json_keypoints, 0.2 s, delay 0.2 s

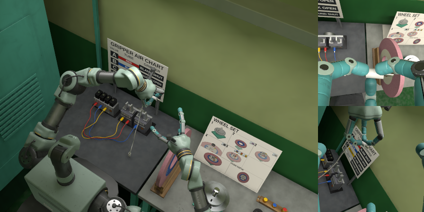R 434 -229 590, 66 75 -7, 75 -64 13, 142, tips 0 -82 147, 71 41 147, -71 41 147. L 541 -75 563, 53 -18 -83, 40 -81 44, 14, tips 0 16 132, 11 -6 133, -15 -9 132. Base. Camera -300 -516 1637, 58 28 -77, 53 -84 9
{"right": {"points": [355.0, -318.9, 598.9, 372.7, -176.4, 579.8, 494.8, -281.0, 601.0], "thumb": [0.0, -81.9, 146.7], "index": [70.7, 40.8, 146.7], "middle": [-70.7, 40.8, 146.7]}, "left": {"points": [476.8, -53.2, 662.3, 547.6, -89.0, 570.7, 534.0, -61.3, 555.7], "thumb": [0.0, 15.7, 132.4], "index": [10.8, -5.9, 132.6], "middle": [-14.9, -9.1, 132.2]}, "base": [0.0, 0.0, 0.000]}

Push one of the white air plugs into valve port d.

{"right": {"points": [354.2, -319.5, 599.3, 372.0, -177.1, 580.0, 494.0, -281.6, 601.2]}, "left": {"points": [475.3, -60.6, 663.3, 542.7, -91.7, 568.4, 535.0, -75.4, 559.7], "thumb": [0.0, 14.6, 131.2], "index": [5.8, -6.8, 130.3], "middle": [-5.1, -4.9, 125.3]}, "base": [-0.5, -1.7, 0.012]}
